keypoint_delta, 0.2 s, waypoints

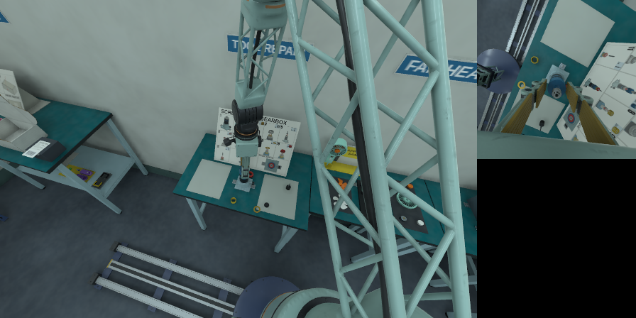R 28 723 497, 0 100 0, -5 0 100, 55. Camera 864, 0 79 61, 100 0 0

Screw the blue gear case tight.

R500500500526500506474500494
